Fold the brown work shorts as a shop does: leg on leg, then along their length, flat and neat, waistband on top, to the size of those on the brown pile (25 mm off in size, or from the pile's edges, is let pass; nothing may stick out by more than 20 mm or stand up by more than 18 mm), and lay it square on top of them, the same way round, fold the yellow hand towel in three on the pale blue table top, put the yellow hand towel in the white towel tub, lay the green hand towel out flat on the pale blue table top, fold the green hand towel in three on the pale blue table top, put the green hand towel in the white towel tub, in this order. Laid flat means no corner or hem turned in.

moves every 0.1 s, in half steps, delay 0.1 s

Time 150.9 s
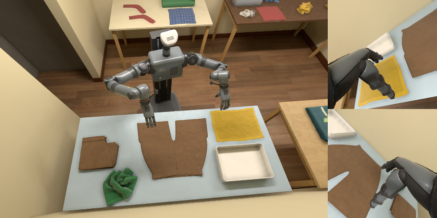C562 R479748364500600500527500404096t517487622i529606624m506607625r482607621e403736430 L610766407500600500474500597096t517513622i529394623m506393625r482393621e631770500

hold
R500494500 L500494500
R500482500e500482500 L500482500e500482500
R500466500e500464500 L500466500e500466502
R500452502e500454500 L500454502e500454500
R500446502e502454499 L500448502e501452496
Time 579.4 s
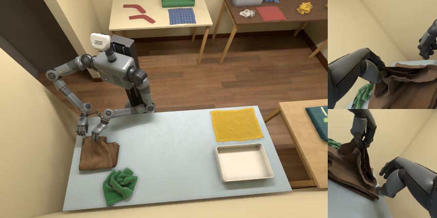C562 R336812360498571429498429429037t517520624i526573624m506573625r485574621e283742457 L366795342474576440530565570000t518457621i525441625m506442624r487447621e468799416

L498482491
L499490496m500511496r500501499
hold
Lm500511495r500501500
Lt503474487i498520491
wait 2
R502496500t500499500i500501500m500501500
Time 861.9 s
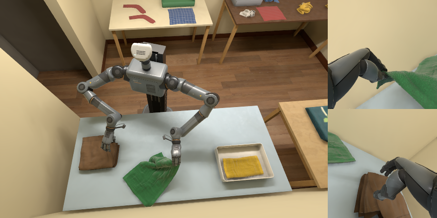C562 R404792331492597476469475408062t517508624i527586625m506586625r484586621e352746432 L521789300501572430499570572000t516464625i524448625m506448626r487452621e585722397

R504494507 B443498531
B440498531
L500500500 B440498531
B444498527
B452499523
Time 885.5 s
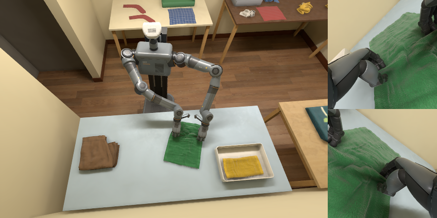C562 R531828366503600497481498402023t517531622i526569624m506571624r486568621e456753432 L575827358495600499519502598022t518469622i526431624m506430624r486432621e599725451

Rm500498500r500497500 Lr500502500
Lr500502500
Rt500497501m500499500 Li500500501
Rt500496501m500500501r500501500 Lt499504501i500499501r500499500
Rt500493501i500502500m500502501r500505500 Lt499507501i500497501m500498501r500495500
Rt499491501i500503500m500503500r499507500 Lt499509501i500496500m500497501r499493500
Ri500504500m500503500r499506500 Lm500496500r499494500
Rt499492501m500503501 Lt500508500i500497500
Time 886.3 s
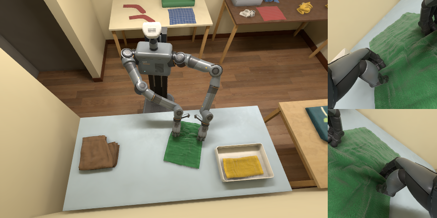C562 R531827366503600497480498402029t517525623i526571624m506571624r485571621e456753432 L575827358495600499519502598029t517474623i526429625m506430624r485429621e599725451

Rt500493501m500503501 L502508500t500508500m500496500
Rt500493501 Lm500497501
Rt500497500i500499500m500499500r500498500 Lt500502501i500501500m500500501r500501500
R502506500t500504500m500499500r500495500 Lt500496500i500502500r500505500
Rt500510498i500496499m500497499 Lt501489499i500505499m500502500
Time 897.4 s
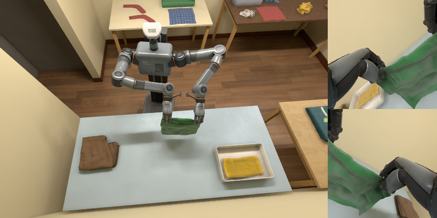C562 R510755366497593464492464407002t518541621i525560624m506560623r487557621e423713425 L556754362498593464507537593001t517458622i525439625m506441624r487446621e605708484

B455499522
R504490517 B448498526
B447498525
B452499520
L496504493 B463499514
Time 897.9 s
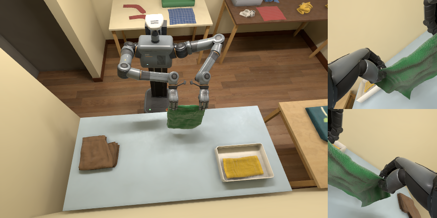C562 R524754396500593463500463407002t518541621i525560624m506560623r487557621e432713447 L570753396501593463499537593001t517458622i525439625m506441624r487446621e608708521

R493506488 B478500508
hold
hold
hold
R500500498
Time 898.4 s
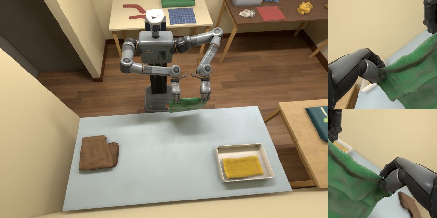C562 R526755403501593463502463407002t518541621i525560624m506560623r487557621e433713452 L573754405502593463497537593001t517458622i525439625m506441624r487446621e608708528

hold
hold
hold
hold
hold
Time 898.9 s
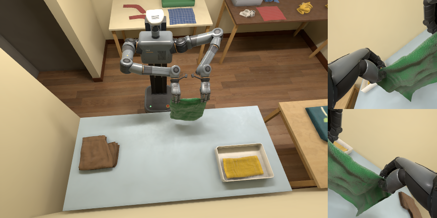C562 R526755403501593463502463407002t518541621i525560624m506560623r487557621e433713452 L573753405502593463498537593001t517458622i525439625m506441624r487446621e608708528

hold
hold
hold
Le498492501
hold
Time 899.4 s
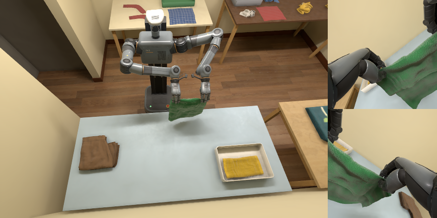C562 R526755403501593463502463407002t518541621i525560624m506560623r487557621e433713452 L573753405502593463498537593001t517458622i525439625m506441624r487446621e608708528

Le496490499
hold
L500500502
Le496490501
hold
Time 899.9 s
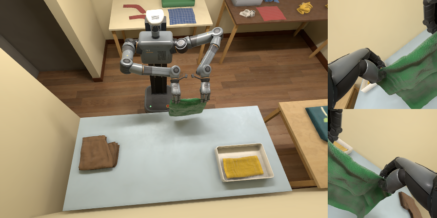C562 R526755403501593463502463407002t518541621i525560624m506560623r487557621e433713452 L572753405501593463498537593001t517458622i525439625m506441624r487446621e607706528

Le494488499
hold
Le494486501
hold
Le492482500
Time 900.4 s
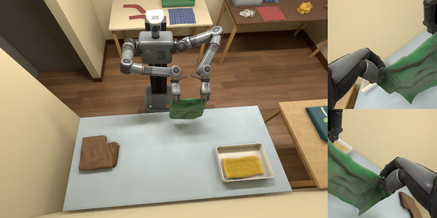C562 R526755403501593463502463407002t518541621i525560624m506560623r487557621e433713452 L573754405502593463497537593001t517458622i525439625m506441624r487446621e606703528

L498498500e490478500
R496500501 L495500503e492484500
R489500504 L489498504e496494499
R480500508500498500500 L480500508
R471500512 L470502514500498500500
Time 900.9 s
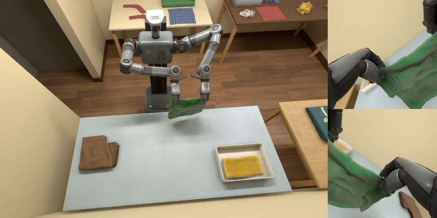C562 R525755404501593463502463407002t518541621i525560624m506560623r487557621e431713452 L571753405501593463497537593001t517458622i525439625m506441624r487446621e604700528

R464502514500498500500 L463502520
R461504518498496500500t500507498 L462504522500496500500
R463506520 L465506525
R466506521500496502500 L467506525500498500500
R470506524i499493498r500499500e466492506 L471508528500498500500
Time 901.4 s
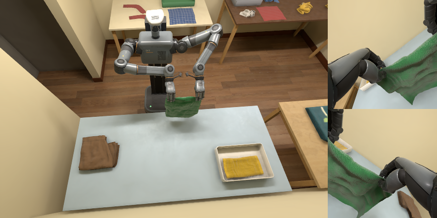C562 R515756408503593463505462407002t518541621i525560624m506560623r487557621e420714452 L562755411502593463495537593001t517458622i525439625m506441624r487446621e604699529

R471510526m500497499 L473508529498496501500e479466510
R475510527500498500500 L479504530e438410512
R478512526 L477510530e397374503
R481510520t500508497 L476512523e403400494
R489508514m500497499 L484510515504500501500e435444495
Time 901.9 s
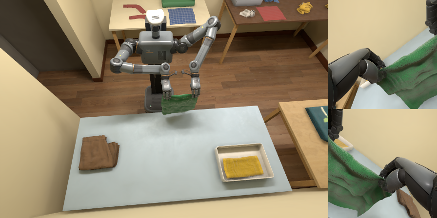C562 R508759415503593462507462408002t518541621i525560624m506560624r487556621e413713453 L555757419503592462493538592001t517458622i525439625m506441624r487446621e587678530

R497504505 L496504507e467476499
Le490492500
hold
hold
hold
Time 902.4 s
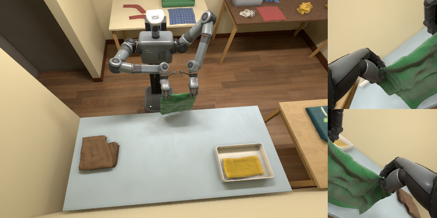C562 R507759416503593462507462408002t518541621i525560624m506559624r487556621e413714454 L554758420503593463492537593001t517458622i525439625m506441624r487446621e583674530

hold
R502498500500498500500
hold
L500500500
hold
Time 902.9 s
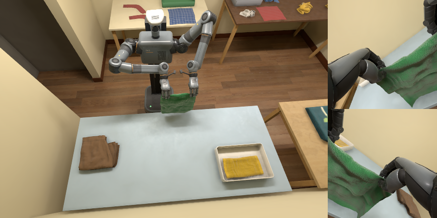C562 R508759416503593462508462408002t518541621i525560624m506559624r487556621e413713454 L554758420503593463492537593001t517458622i525439625m506441624r487446621e583674530

hold
hold
hold
hold
hold
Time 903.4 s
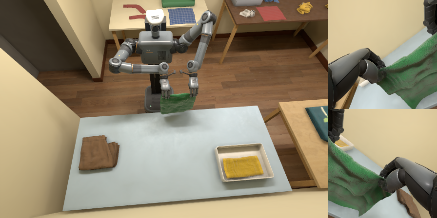C562 R507759416503593462508462408002t518541621i525560624m506559624r487556621e413713454 L554758420503593463492537593001t517458622i525439625m506441624r487446621e583674529

hold
hold
hold
hold
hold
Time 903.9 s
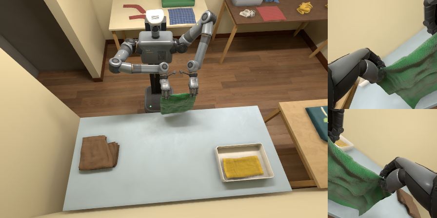C562 R507759416503593463508462408002t518541621i525560624m506559624r487556621e413713454 L554758420503593463492537593001t517458622i525439625m506441624r487446621e583674529

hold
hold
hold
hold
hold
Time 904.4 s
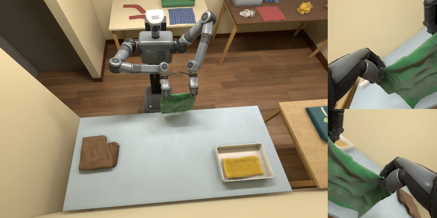C562 R507759416503593463508462408002t518541621i525560624m506559624r487556621e413713454 L554758420503593463492537593001t517458622i525439625m506441624r487446621e583674529

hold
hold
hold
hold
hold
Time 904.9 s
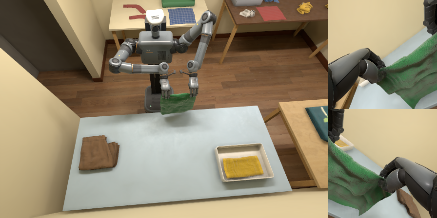C562 R507759416503593463508462408002t518541621i525560624m506559624r487556621e413713454 L554758420503593463492537593001t517458622i525439625m506441624r487446621e583674529

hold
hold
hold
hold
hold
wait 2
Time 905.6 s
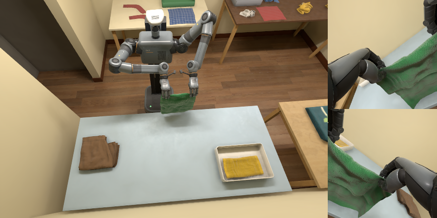C562 R507759416503593463508462408002t518541621i525560624m506559624r487556621e413713454 L554758420503593463492537593001t517458622i525439625m506441624r487446621e583674529

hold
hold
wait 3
R499500498 L501500496 B499500500
R500500492 L500500492 B496500500
R499500487 L499500487 B493500500
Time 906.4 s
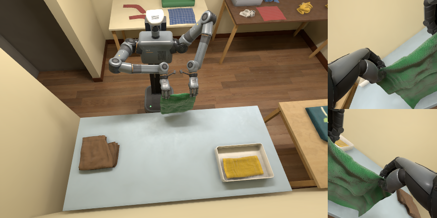C562 R507759416503593463508462408002t518541621i525560624m506559624r487556621e413714454 L554758420503593463492537593001t517458622i525439625m506441624r487446621e583675529

R499498485 L499498485498500500500 B491500500
R500498482 L500496482 B490500501
R502500476 L501498478 B488500501
R502500472 L502500474 B486500501
R500500471 L500500471e492500473 B485500501
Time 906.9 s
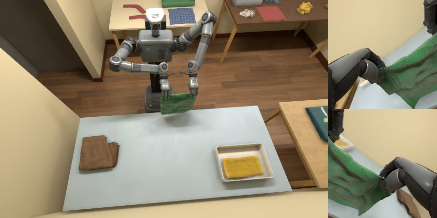C562 R507759416503593463508463408002t518541621i525560624m506559624r487556621e413714460 L554758420503593463493537592001t517458622i525439625m506441624r487446621e583675530

R500498473 L500498471e490498473 B485500501
R500498471 L499498471e494502474 B485500501
R499498469 L499500471e498504475 B485500500
R499500471 L499500471e496504474 B486500500
R500500475 L500500473 B487500500
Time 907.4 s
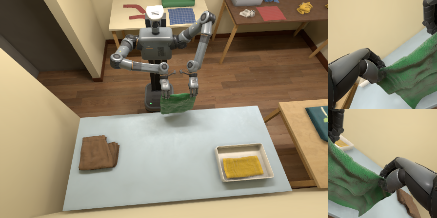C562 R507759416503593463508462408002t518541621i525560624m506559624r487556621e413715468 L554758420503593463492537592001t517458622i525439625m506441624r487446621e581676531

R501500480 L499500477 B489500500
R500500482 L500498482 B491500500
R500500484 L499498485 B493500500
R500500490 L500500490 B495500500
hold
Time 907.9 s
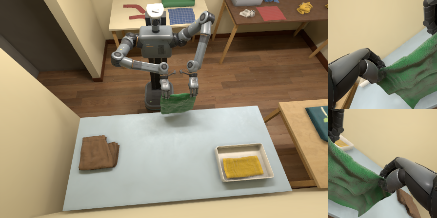C562 R508759416503593463508462408002t518541621i525560624m506559624r487556621e414716472 L554758420503593463492537592001t517458622i525439625m506441624r487446621e580676532

L500500498
R497500497 L499500498
R497500497
hold
hold
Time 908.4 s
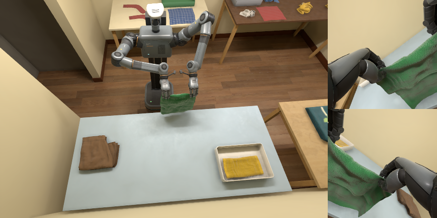C562 R507759416503593463508462408002t518541621i525560624m506559624r487556621e413716473 L554758420503593463492537592001t517458622i525439625m506441624r487446621e580676531

hold
hold
hold
hold
hold
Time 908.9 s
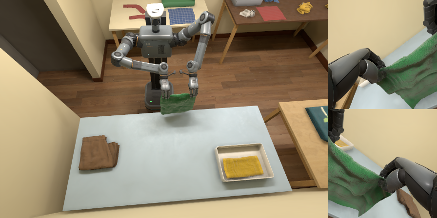C562 R507759416503593463508462408002t518541621i525560624m506559624r487556621e413716473 L554758420503593463492538592001t517458622i525439625m506441624r487446621e580676531

hold
hold
hold
hold
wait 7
Le510506500
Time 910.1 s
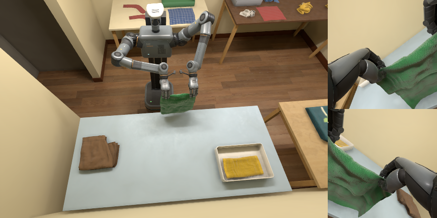C562 R507759416503593462508462408002t518541621i525560624m506559624r487556621e413716473 L554758420503593463492538592001t517458622i525439625m506441624r487446621e580676531

Le528520502
Le544534504
Le550544505
Le550550505
L500500500e547552503
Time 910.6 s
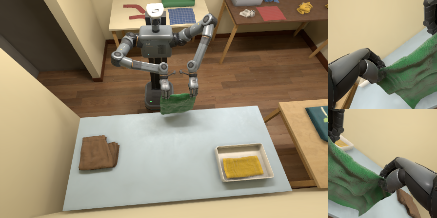C562 R507759416503593463508462408002t518541621i525560624m506559624r487556621e413716473 L554758420503593463492537592001t517458622i525439625m506441624r487446621e591685532

Le543550502
Le536548502
Le529544500
L500500500e522538501
Le518532500
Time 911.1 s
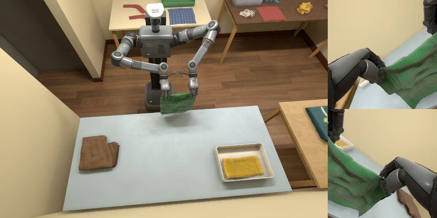C562 R507759416503593462508462408002t518541621i525560624m506559624r487556621e413716473 L554758420503593463492537592001t517458622i525439625m506441624r487446621e600698533

Le515530499
Le512526501
Le510524500
hold
L500500502e506512501
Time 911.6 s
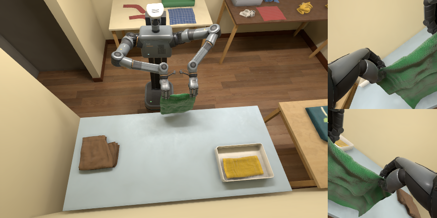C562 R507759416503593462508462408002t518541621i525560624m506559624r487556621e413716473 L554758420503593463492537592001t517458622i525439625m506441624r487446621e603704533

hold
hold
hold
hold
hold
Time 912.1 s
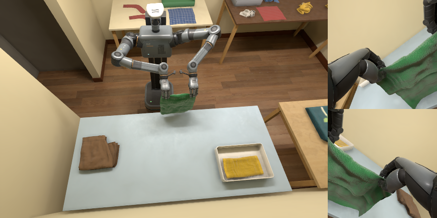C562 R507759416503593462508462408002t518541621i525560624m506559624r487556621e413716473 L554758420503593463492538592001t517458622i525439625m506441624r487446621e603705533

hold
hold
hold
hold
hold
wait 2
